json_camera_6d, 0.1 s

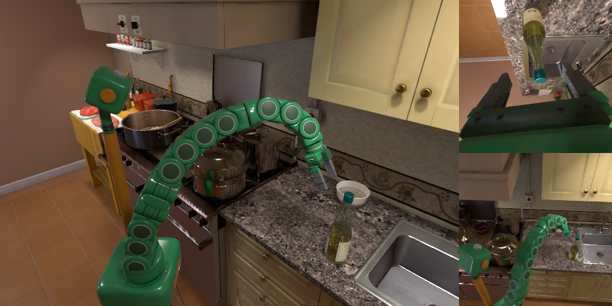R 361 100 1048, 42 89 14, 58 -39 71, 93. Camera 928, -1 -88 -47
{"arm": {"position": [0.361, 0.100, 1.048], "rotation": [-0.694, 0.218, 0.686, 0.582, -0.390, 0.713], "gripper": 0.093}}

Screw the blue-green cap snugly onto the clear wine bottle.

{"arm": {"position": [0.334, 0.090, 1.054], "rotation": [-0.727, 0.232, 0.647, 0.532, -0.405, 0.743], "gripper": 0.093}}
